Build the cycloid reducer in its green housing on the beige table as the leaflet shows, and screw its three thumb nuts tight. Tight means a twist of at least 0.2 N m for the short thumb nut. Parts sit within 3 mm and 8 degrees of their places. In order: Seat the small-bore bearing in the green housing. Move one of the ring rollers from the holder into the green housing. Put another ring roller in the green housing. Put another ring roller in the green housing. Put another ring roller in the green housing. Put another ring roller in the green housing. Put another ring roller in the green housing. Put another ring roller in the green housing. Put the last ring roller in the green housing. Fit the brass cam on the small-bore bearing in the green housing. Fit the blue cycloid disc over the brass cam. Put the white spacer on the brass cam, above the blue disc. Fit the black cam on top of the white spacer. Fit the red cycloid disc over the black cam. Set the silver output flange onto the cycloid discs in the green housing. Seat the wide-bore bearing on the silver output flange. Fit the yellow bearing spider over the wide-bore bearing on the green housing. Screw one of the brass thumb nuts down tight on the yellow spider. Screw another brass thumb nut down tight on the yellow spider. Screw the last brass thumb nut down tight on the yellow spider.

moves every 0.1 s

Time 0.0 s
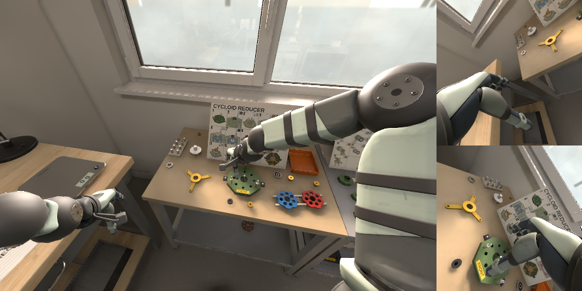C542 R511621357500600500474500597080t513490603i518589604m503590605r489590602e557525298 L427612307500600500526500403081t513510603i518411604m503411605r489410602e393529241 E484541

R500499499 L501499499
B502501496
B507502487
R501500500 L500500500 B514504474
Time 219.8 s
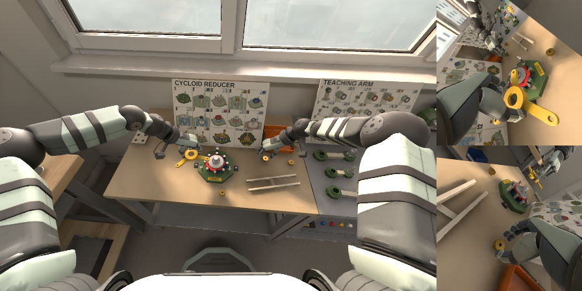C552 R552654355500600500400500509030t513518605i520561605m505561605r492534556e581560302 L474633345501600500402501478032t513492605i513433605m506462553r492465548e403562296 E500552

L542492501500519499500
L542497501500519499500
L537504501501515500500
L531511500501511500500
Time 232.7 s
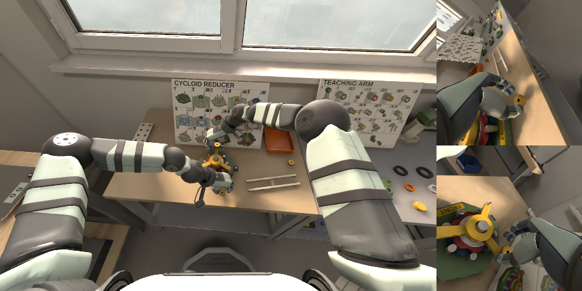C552 R493642358499600500400499500032t511515605i520560605m505560605r492533553e548557307 L503653315501600500403501474031t513483604i520439606m505439605r492466555e415576303 E500552

R515498489t507509500
R518500501t502502500r500500501
R516500512t499500500r500500501
R512500518t498498500r500500501
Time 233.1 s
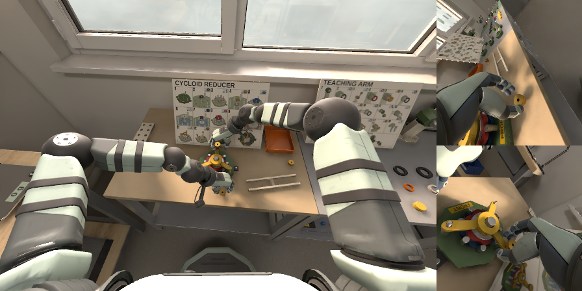C552 R499642360499600500400499500030t514519604i520560605m507565606r492534554e552556308 L503653315501600500403501474031t513483604i520439606m505439605r492466555e415576304 E500552

R504499524
R499500525m498491498
R493500520m499490498
R487500511i498493499m500496499
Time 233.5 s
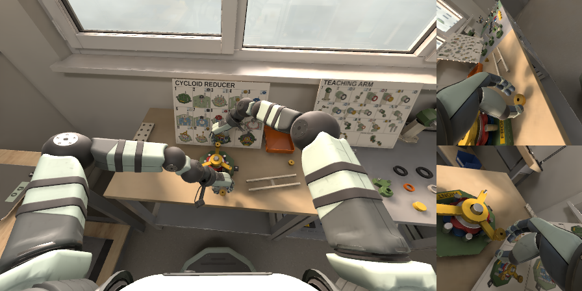C552 R498642368499600500400499501029t513518604i520561605m505559605r492534555e549566309 L503653315501600500403501474031t513483604i520439606m505439605r492466555e415576303 E500552

R483499497m500500501
R484499487i500499500m500502501
R490499479r500500501
R497499476i500501500
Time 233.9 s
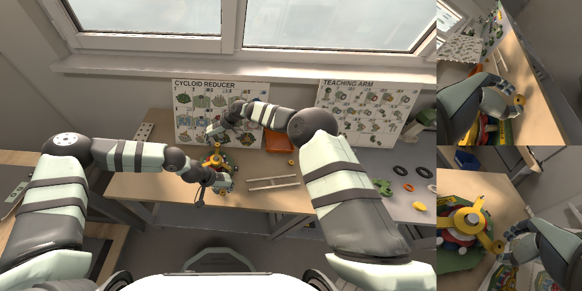C552 R493642364500600501400500501034t505514604i520560605m505560606r492534555e546563308 L503653315501600500403501474031t513483604i520439606m505439605r492466555e415576303 E500552

R504499474t506504500
R509499476t510508500e514484497
R514498487t508509500e515493499
R518499499t501503500
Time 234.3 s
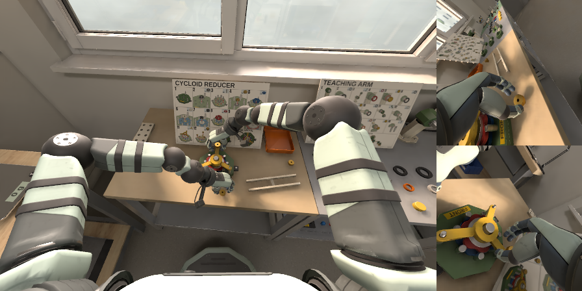C552 R497642357499600501400499501028t515520604i520560605m505560606r492534556e551555308 L503652315501600500403501474031t513483604i520439606m505439605r492466555e415576304 E500552

R517500511t499500500
R512500519
R505500523
R499500525t499499500m498491498
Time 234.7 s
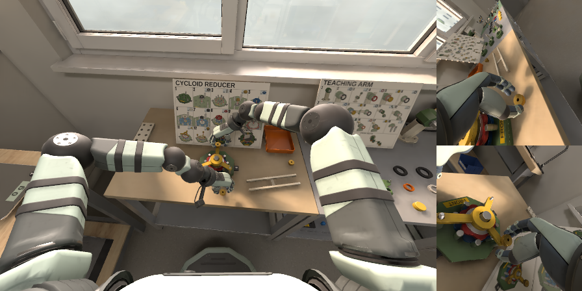C552 R500642364499600500400499500034t513519604i521566606m506566607r492534556e552560309 L503652315501600500403501474031t513483604i520439606m505439605r492466555e415576304 E500552

R493500521i499495500m499489497
R487501512i499492500m500496499
R483500498m500500501
R484498487i500499500m500502501
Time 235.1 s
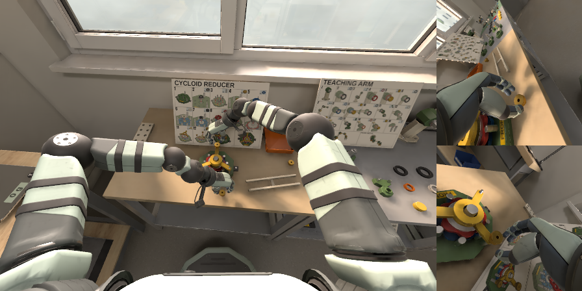C552 R494642367499600500400499501028t513518604i520559606m505559605r492534556e547567309 L503653315501600500403501474031t513483604i520439606m505439605r492466555e415576303 E500552

R489498479i500501500
R496499476
R504500475
R509499475t510507500
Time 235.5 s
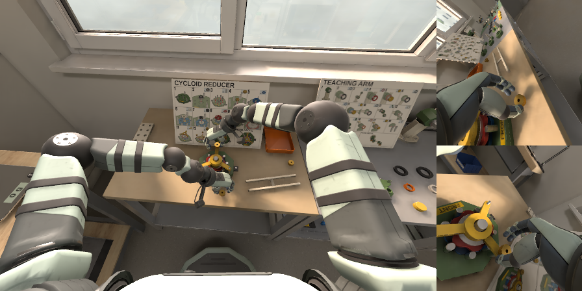C552 R493642359499600500400499500033t510514605i520560606m505560606r492534556e548558307 L503653315501600500403501474031t513483604i520439606m505439605r492466555e415575303 E500552

R514498486t509510500
R518499498t503504500
R517501510t499500500
R512500518
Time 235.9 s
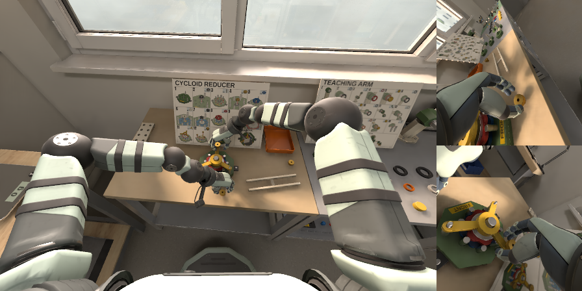C552 R499642359499600500400499500030t514519604i520560606m506565606r492534556e552556308 L503652315501600500403501474031t513483604i520439606m505439605r492466555e415576304 E500552

R505500523
R500500525m498492498
R494500521m499489497
R488500513i498492499m500495499
